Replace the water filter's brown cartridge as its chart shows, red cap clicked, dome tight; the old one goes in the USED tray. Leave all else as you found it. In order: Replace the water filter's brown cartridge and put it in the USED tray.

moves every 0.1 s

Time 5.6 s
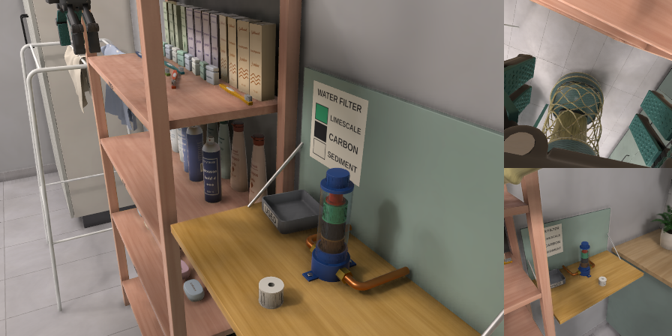C525 R413542499500600500553500415112e398447385

hold
R499499496
R498499489
R496498476500501500500
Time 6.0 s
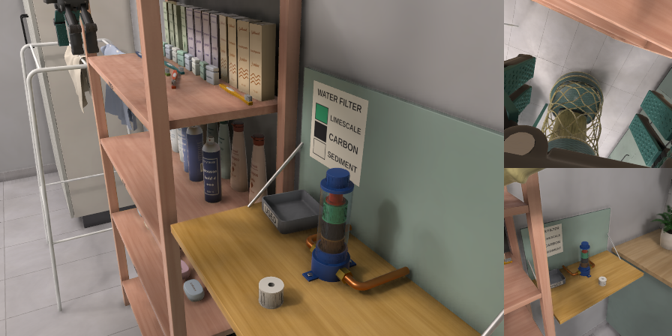C525 R412541496500600500553500415112e398446383

R495497463
R496496453500501500500e496493455
R499496448500501500500e498495449
R504495446e499498447
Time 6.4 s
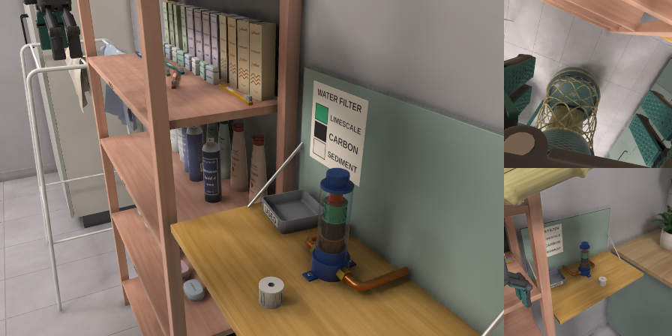C525 R411540475500600501552501415112e396443365

R509495446499501500500e499500447
R514495447499502500500e501504448
R520495449e502508449
R525495451499501500500e503511452
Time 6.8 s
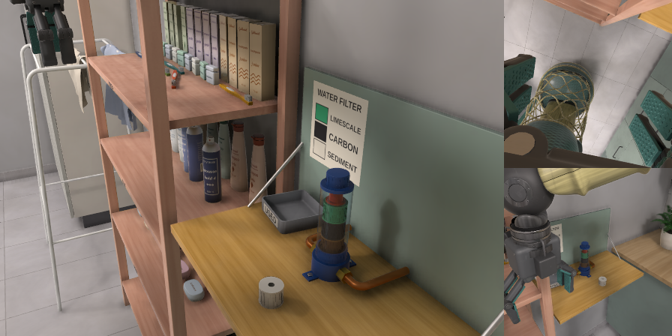C525 R417538453500600501550501414112e396445342

R530495453e504513455
R533494456499501500500e516523454
R536495459e533538452
R541496461499501500500e543550453
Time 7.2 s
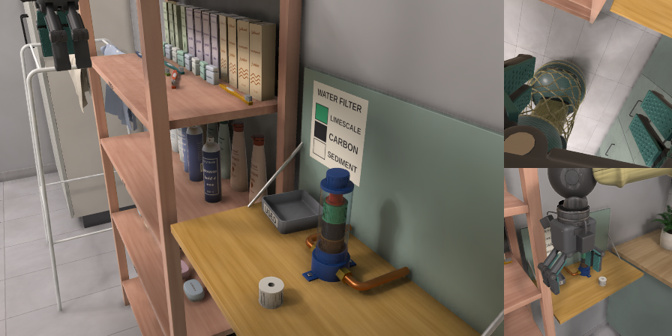C525 R431536434500600501550501413112e403456321

R544496463499502500500e544556457
R545495466e541558463
R545495469499501499500e529548471
R547495470499501499500e515532479
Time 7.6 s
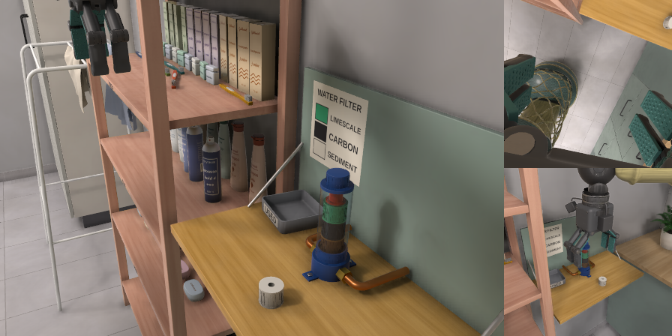C525 R450534419500600501548501412112e419479304

R547495471e507521484
R548495472499502500500e504515488
R549496474e504512492
R550496475e505511495
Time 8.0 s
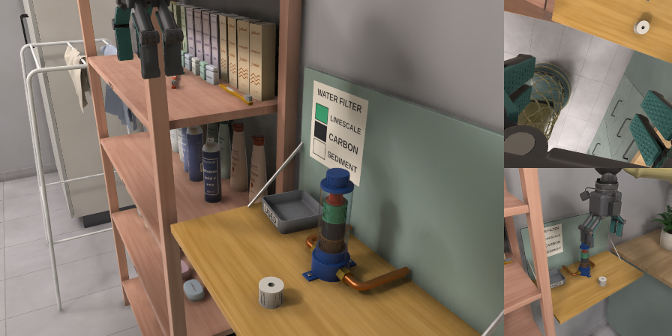C525 R468533408499600501547501412112e421486298

R550496475499501499500e506509497
R550495476e506507500
R550495477500502499500e506506503
R548496478e507505505
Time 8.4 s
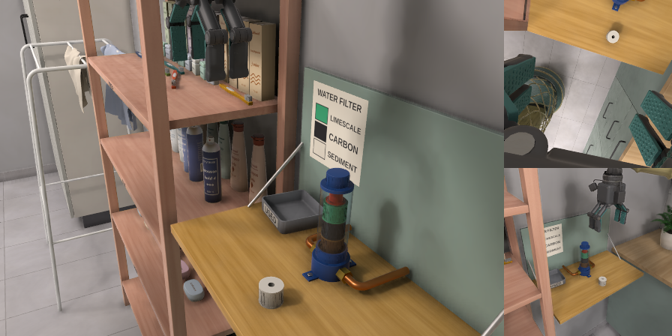C525 R491531396499600501545501411112e424490298

R545497480e505500508
R537497484499501499500e503495509
R525497490
R514497495
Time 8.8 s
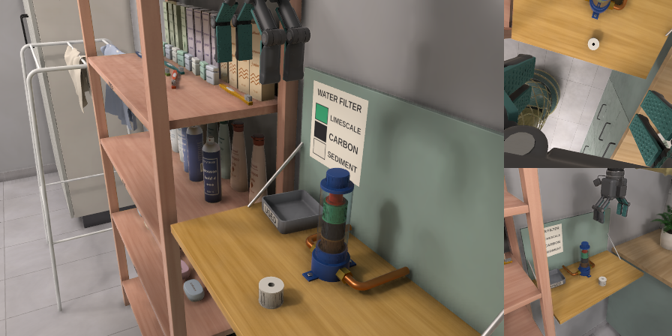C525 R505530390499600500544501410112e426489301

R505499498
hold
hold
hold
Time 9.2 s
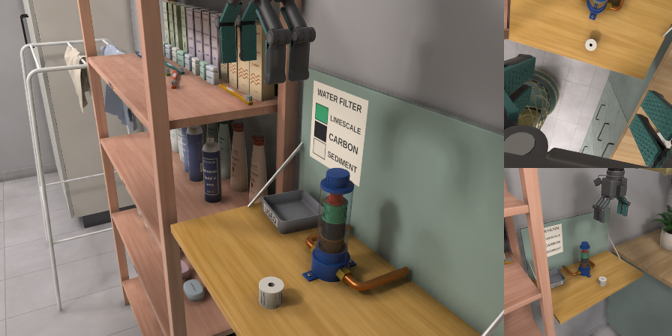C525 R506530389500600500544500410112e426489301

hold
hold
R499499501
R499498502
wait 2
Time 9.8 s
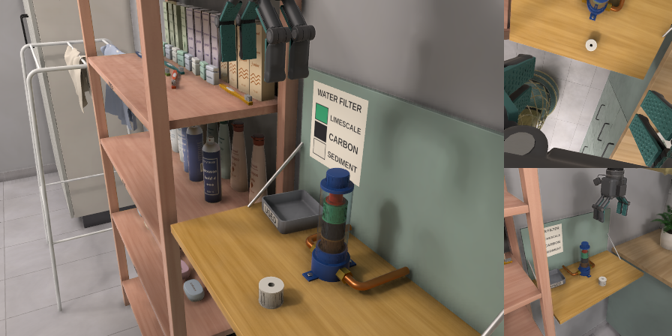C525 R505530390500600500544500410112e426489301

hold
R501501502500513500460
R504503504500526500460
R508505507500538500460e499491511
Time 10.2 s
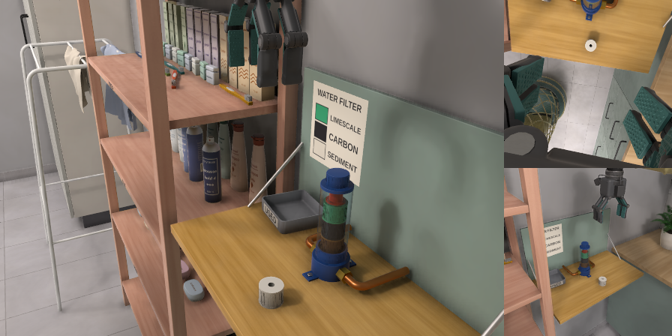C525 R506531390500600500527500404089e425487303

R511507508500545500469e500490514
R515510511500548500500e502488519
R518511513500550499500e504488524
R521514516500550499500e505489528
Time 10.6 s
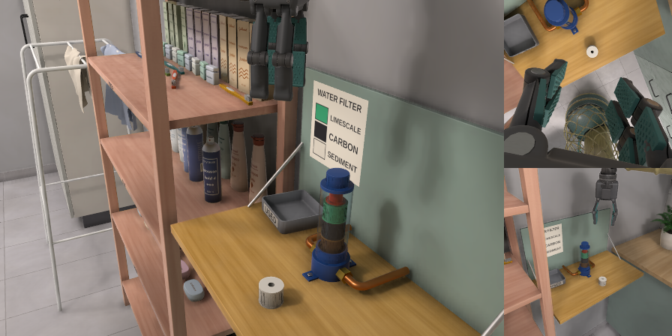C525 R513535394500600500458500409058e427482311

R522515516500549500500e506490530
R522517516500549500500e507491531
R522518516500550499500e507493531
R521520515500550499500e507495530
